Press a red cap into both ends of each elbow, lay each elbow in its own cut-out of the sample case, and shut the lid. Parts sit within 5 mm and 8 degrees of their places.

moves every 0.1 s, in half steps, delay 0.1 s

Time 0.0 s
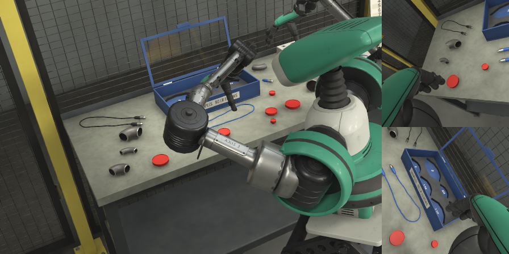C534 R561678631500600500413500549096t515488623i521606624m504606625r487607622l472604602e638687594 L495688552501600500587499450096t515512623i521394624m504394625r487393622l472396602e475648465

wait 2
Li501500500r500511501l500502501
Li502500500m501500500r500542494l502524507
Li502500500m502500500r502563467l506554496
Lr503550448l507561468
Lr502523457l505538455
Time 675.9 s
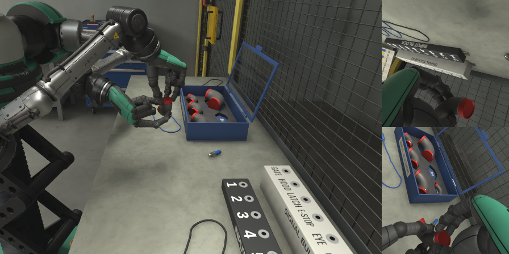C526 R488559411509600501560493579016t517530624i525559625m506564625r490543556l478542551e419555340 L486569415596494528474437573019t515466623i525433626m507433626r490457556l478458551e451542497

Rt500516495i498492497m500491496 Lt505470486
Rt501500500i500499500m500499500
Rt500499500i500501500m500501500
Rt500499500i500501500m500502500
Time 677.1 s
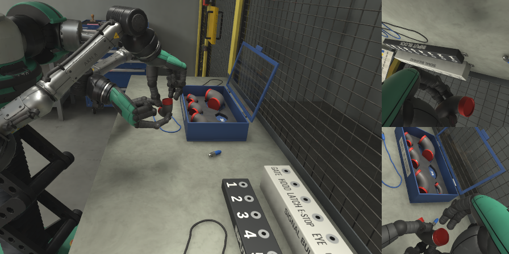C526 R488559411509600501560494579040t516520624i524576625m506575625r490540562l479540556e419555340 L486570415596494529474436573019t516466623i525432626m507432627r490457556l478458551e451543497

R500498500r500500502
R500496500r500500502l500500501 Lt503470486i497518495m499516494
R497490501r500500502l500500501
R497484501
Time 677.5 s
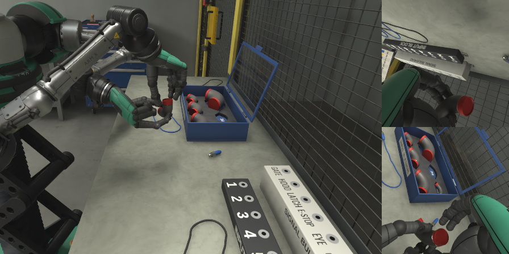C526 R488559411509600501560494579038t516520624i523574625m506574625r490540565l478540558e419554340 L486570415596494529474436573018t516465623i525431626m506432627r490457556l478458551e451543497

R494476493500502500500 L502498505496498500500t503470485
R488468482499508502500l501499501 L509500515488492502500
R477474467501518503500 L518502529480484502500
R467494450500526504500 L528504546469476502500
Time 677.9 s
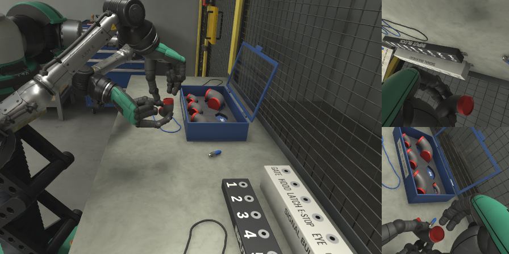C526 R486553408508600501564494577038t516520624i523574625m506573625r490540566l479539559e418552338 L487570417594497533472440575018t516465623i525431626m506432627r490457556l478458551e450544500

R461514436500532504500 L535504558460470503500
R459522431502536505500e445506440 L538502561457468504500
R457528430501538507500 L538502561456466506500t502470485
R457530430500538506500 L539502562456466506500
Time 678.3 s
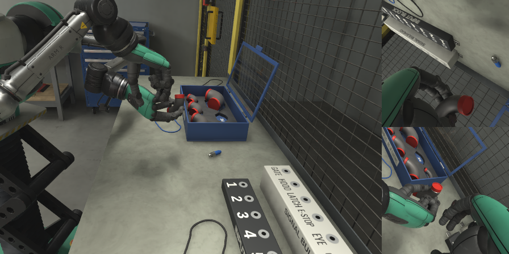C526 R479556397506600501579495562038t516520624i523574625m506573625r490540566l479539560e410554329 L494571428586510550458459581018t516465623i525431626m506432627r490457556l478458551e449548506

R459528431500536506500 L539502562455468503500e485510537
R458528433500534506500 L539502564455468503500
R463524442500530506500 L539502564457466504500
R474518457500522504500 L539502564457466504500
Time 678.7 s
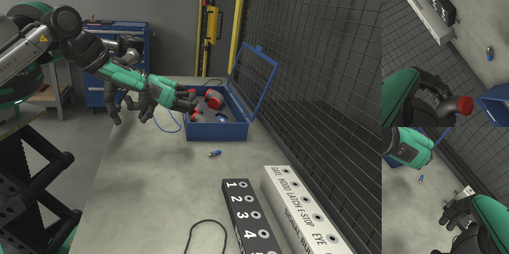C526 R469563380502600500594498535038t516520624i523574625m506573625r490540566l479539560e392554316 L503573444569535563437486576018t516465623i525431626m506432627r490457556l478458551e445552516

R487510475501514503500 L541502564457468504500
R495504491499506502500 L542502567457468504500t501471486
L539502568457468504500
L539502568457466504500e483500530
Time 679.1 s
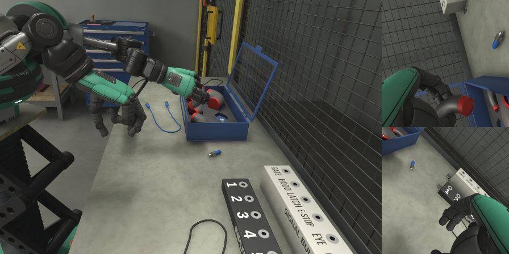C526 R466565376500600500596500527038t516520624i523574625m506573625r490540566l479539560e389554315 L511575458551558563420505560018t515465623i525431626m506431627r490457556l478458551e441555523

L539502568455466503500
L539502568455468503500
L539504568457468504500
L539502568457468504500
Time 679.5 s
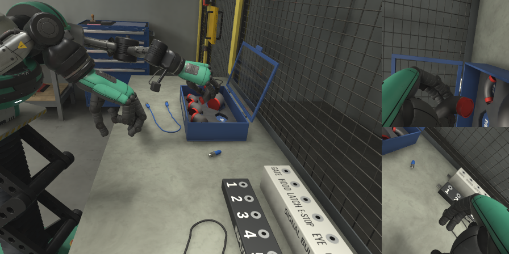C526 R466565376500600500596500527038t516520624i523574625m506573625r490540566l479539560e389554315 L519577472534579551408518534018t514465622i525432626m506431627r490457556l478458551e437555529

L538502570456468506500
L538504570456468506500
L538504570457466504500e489496517
L536506569458466502500
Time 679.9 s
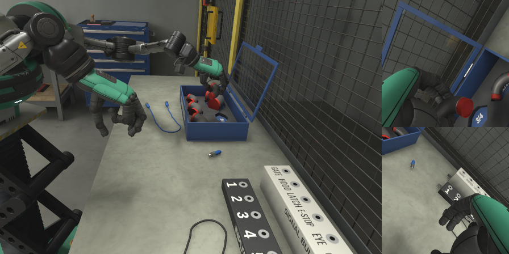C526 R466565376500600500596500527038t516520624i523574625m506573625r490540566l479539560e389554315 L526578484521592532402519508018t514464622i525432626m506431627r490457556l478458551e435556531

L531502560464472503500
L521502543473480502500
L512500524485488500500
hold
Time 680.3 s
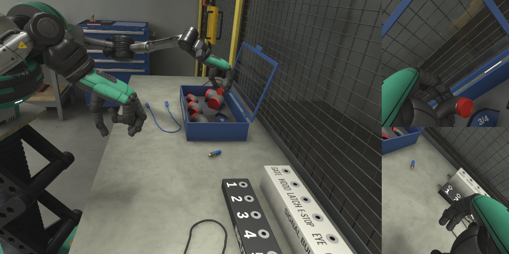C526 R466565376500600500596500527038t516520624i523574625m506573625r490540566l479539560e389554315 L533579496513599510403515483018t514464622i525432626m506431627r490457556l478458551e434555533

L500498500
hold
L498498499500500500500
L501506498501500498500
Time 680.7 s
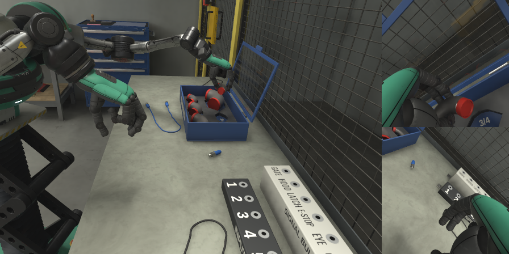C526 R466565376500600500596500527038t516520624i523574625m506573625r490540566l479539560e389554315 L533579497513599508403515480018t514464622i525432626m506431627r490457556l478458551e433555534

L505518498502500494500t504471486i498517495
L510536497505498493500
L512554496506498492500
L510566496506498492500t505470485
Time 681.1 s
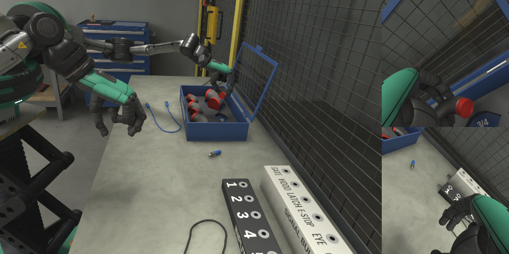C526 R466565376500600500596500527038t516520624i523574625m506573625r490540566l479539560e389554315 L535585496517598511404519480018t514464622i526432626m506431627r490457556l478458551e433557533

L505568498
L502556501
L500540500501500498500
L498522499
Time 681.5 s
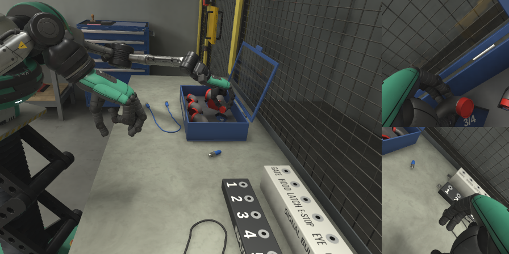C526 R466565376500600500596500527038t516520624i523574625m506573625r490540566l479539560e389554315 L537598496520597513405522480018t514464622i526432626m506431627r490457556l478458551e432562532

L498508499
hold
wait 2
L500502500
L500508500502500501500
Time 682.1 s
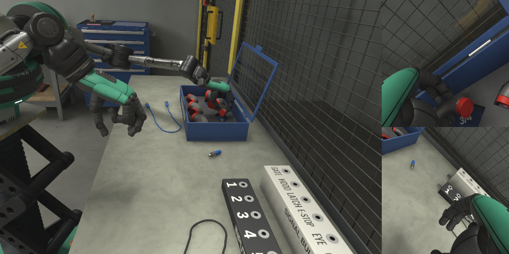C526 R466565376500600500596500527038t516520624i523574625m506573625r490540566l479539560e389554315 L536600496520597513405522480018t514464622i526432626m506431627r490457556l478458551e431563532

L499516502e503498499
L499520502502500501500
L499518502502498501500
L498518499
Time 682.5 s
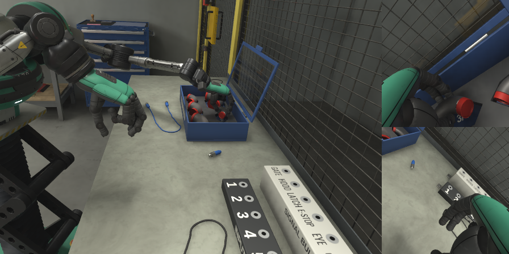C526 R466565376500600500596500527038t516520624i523574625m506573625r490540566l479539560e389554315 L537604496519597514405522480018t514464622i526432626m506431627r490457556l478458551e432564531

L500512500
L499508502
L499502502t506470485i496517495
hold
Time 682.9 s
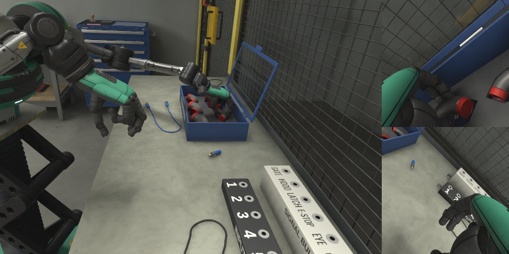C526 R466565376500600500596500527038t516520624i523574625m506573625r490540566l479539560e389554315 L536607496519597515405522479018t514464622i526432626m506431627r490457556l478458551e432565531

L500498500
hold
R499500497 Lt504476489i498514496m500512496
R495500487500502500500 L500502500t501491497i499505499m500504499
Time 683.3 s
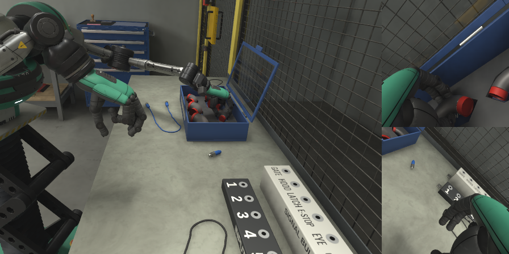C526 R466565376500600500596500527038t516520624i523574625m506573625r490540566l479539560e389554315 L537607496519597515405522479018t515464623i525431626m506431627r490457556l478458551e432565531

R487498473500506500500 L498504499t500501500i500499500m500499500
R480498453500510500500 Lt500501500i500499500m500499500
R475500435500514500500 Lt500501500i500498500m500498500
R472500426500514500500 L500502500t500501500i500498500m500498500
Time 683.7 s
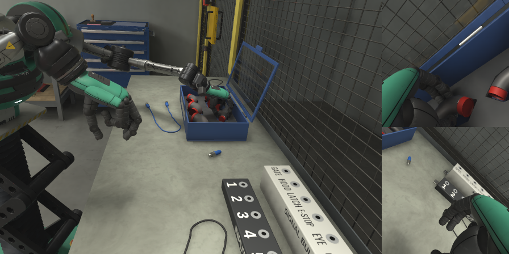C526 R463565368500600500598500521038t516520624i523574625m506573625r490540566l479539560e379550310 L536607496519597515405522479023t515467623i525429626m506429628r490457556l478458551e431565531

R473500424500516500500 L500500500t500506500i500495500m500496499r500501501l500501501
R472500426499516502500 L500498500t500508500i499497499m500499498r500500503
R470500425499516502500 L502496501t500507501m500501498r500501505l501502505
R470500425500516500500 L498490499t500508502i499503499m500503499r500503505l501501503
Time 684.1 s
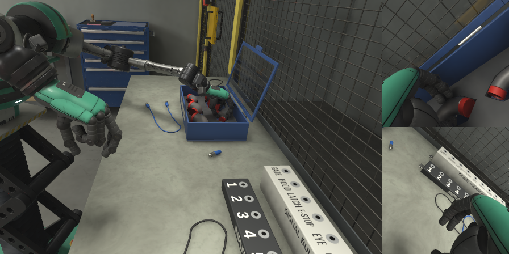C526 R457565352500600500600500510038t516520624i523574625m506573625r490540566l479539560e361540307 L537607496519597515405522479029t515470622i524426626m506427626r490457558l478459552e432565531

R471500430500514500500 L494482498t500508502i500504500r500502505l501501506
R477498445500510500500 L493466497t500508502i500503500r500500503
R487498464500508500500 L494450498t500506501r500499503l500501504
R494500482 L499430497t500501500r500500502
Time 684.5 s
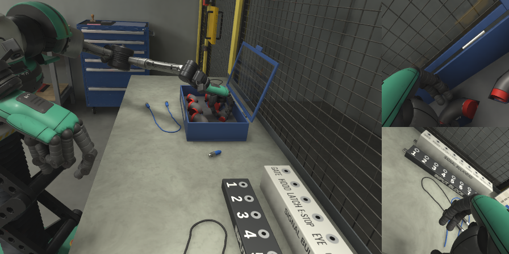C526 R451565339500600500600500501038t516520624i523574625m506573625r490540566l479539560e348527308 L535602496519597515405522479034t515479625i524429625m506429626r490459564l479461558e432563532

L500418500t500498500
L500408504500498494500r500501501e508468508
L503400510500494489500t500498500l501500500
L506394518502490484500
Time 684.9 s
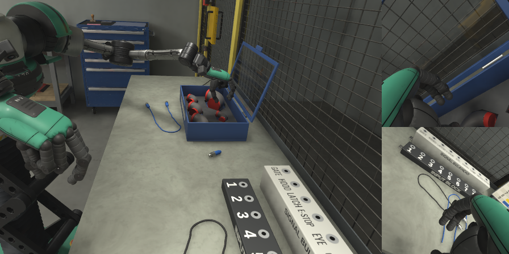C526 R451565338500600500600500500038t516520624i523574625m506573625r490540566l479539560e347526309 L536584496522596515406525478033t515478625i524429625m506429626r490460566l478461560e433557533

L508394523503488477500
L510394528503486473500
L510394528503484471500
L510394528503484471500e506474502
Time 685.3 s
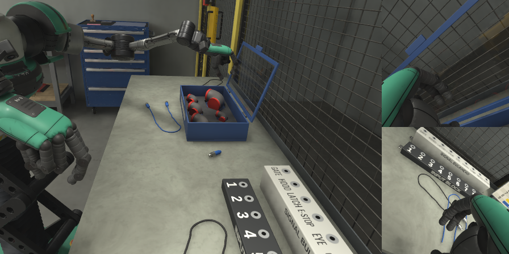C526 R451565338500600500600500500038t516520624i523574625m506573625r490540566l479539560e347526309 L538564501534592518412539471033t515477625i524429625m506429626r490460566l479461560e434554534

L511400526503484473500e509472499
L508422523502488479500
L505450513503492486500
R500498500 L501474507
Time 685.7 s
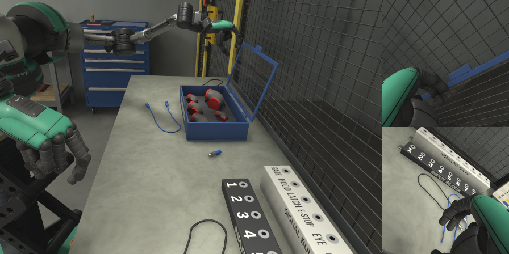C526 R451565338500600500600500500038t516520624i523574625m506573625r490540566l479539560e347527309 L541542507550583525426555463033t515477625i524429625m506429626r490460566l479461560e435548534

hold
hold
hold
L511500500t500505500i500495500m501495500
